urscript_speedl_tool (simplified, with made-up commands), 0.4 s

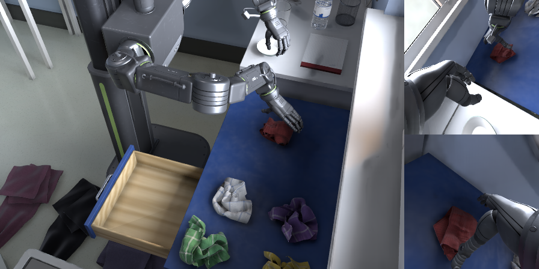R 244 1035 914, 0 100 -1, 83 0 -55, 81, tips 13 -31 89, 18 110 90, 3 110 91, -10 111 88, -26 105 70. L 231 911 1147, 0 100 -1, -66 0 75, 31, tips 12 -17 104, 17 -61 106, 3 -61 105, -10 -62 102, -23 -64 92. Base. Camera 1217, -2 77 64, 100 3 0

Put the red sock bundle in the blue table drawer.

right: speedl(in_tool([0.002, -0.001, 0.049, 0.00, 0.00, 0.00]), a=5)
right: rq_move(0)
right: set_thumb([0.000, 0.000, 0.000])
right: set_index([0.000, 0.000, 0.000])
right: set_middle([0.000, 0.000, 0.000])
right: set_ring([0.000, 0.000, 0.000])
right: set_little([0.000, 0.000, 0.000])
left: speedl(in_tool([-0.002, 0.000, -0.001, 0.00, 0.00, 0.00]), a=5)
left: rq_move(155)
left: set_thumb([0.000, 0.000, 0.000])
left: set_index([0.000, 0.000, 0.000])
left: set_middle([0.000, 0.000, 0.000])
left: set_ring([0.000, 0.000, 0.000])
left: set_little([0.000, 0.000, 0.000])
set_base([0.000, 0.000, 0.000])
